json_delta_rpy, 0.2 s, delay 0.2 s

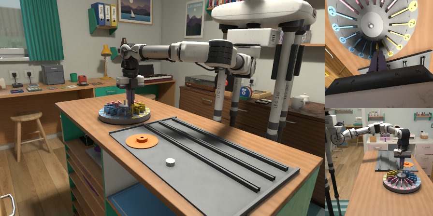R 684 -325 86, 0 -1 -100, -94 34 0, 2. Base. Camera 1288 346 336, -74 -60 -29, -63 77 2

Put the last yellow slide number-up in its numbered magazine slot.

{"arm": {"position": {"x": -0.1, "y": -1.1, "z": -4.4}, "grip": 0.00}}
